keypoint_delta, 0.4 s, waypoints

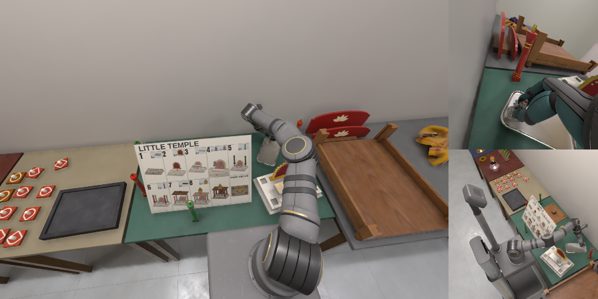R 232 665 620, 14 92 37, 87 7 -49, 8, tips 12 27 104, 18 46 106, 4 49 105. Base. Camera 712, 0 78 63, 100 0 0

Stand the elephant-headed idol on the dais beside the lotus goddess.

R556437498463507475454506498t501511496i499492497m500496498 B500500500
